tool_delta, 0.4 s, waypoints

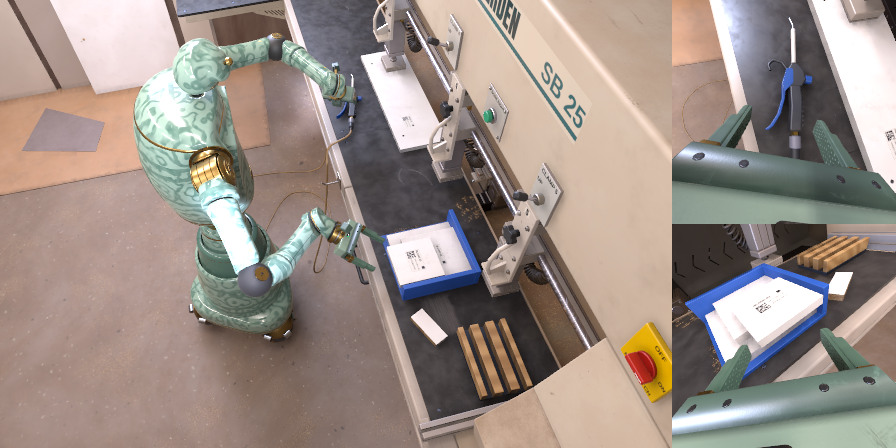R 67 1407 876, 86 42 -29, -32 0 -95, 96. L -29 1384 1544, 13 82 56, 97 1 -23, 85. Base. Camera 2379, -3 82 58, 100 4 0

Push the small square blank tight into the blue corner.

R520475556500500500500 L500500500 B500500500
